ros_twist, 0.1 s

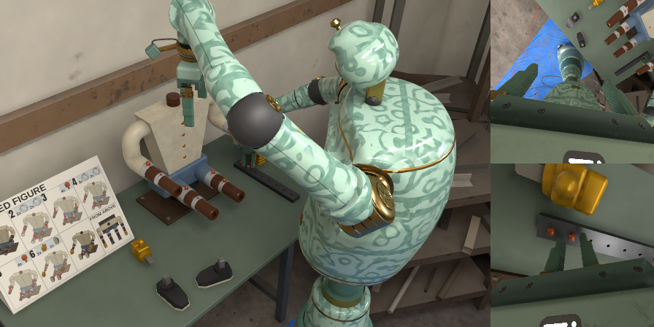R 370 -525 40, 0 0 -100, -100 7 0, 25. L 403 83 656, 0 0 -100, 0 -100 0, 110. Base. Camera 145 1044 1268, 12 -78 -61, -99 -17 2

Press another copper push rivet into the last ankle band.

right_twist: {linear: {x: 0.001, y: 0.000, z: -0.024}, angular: {x: 0.00, y: 0.00, z: 0.00}}
right_gripper: {position: 0.025}
left_twist: {linear: {x: 0.000, y: 0.000, z: 0.000}, angular: {x: 0.00, y: 0.00, z: 0.00}}
left_gripper: {position: 0.110}
cmd_vel: {linear: {x: 0.000, y: 0.000}, angular: {z: 0.00}}
